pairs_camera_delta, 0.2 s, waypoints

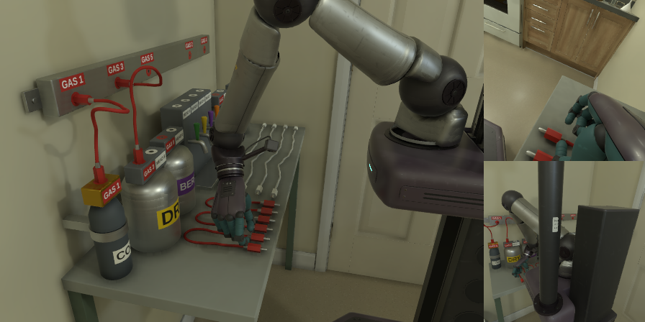R 16 168 782, 30 89 33, -24 41 -88, 15, tips 17 26 107, 17 68 108, 7 44 74, -10 40 66, -22 39 60. Base. Camera 508, 0 -91 -41

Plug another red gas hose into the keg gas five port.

position x=+6 y=+20 z=+5 rotation rx=-0.5 ry=+0.3 rz=+0.6 grip=+1 thumb thumb_x=+0 thumb_y=+0 thumb_z=+1 index index_x=+0 index_y=-1 index_z=+0 middle middle_x=+0 middle_y=+0 middle_z=+0 ring ring_x=+0 ring_y=+0 ring_z=+0 little little_x=+0 little_y=+0 little_z=+0 | base forward=+0 left=+0 turn_left=+0.0
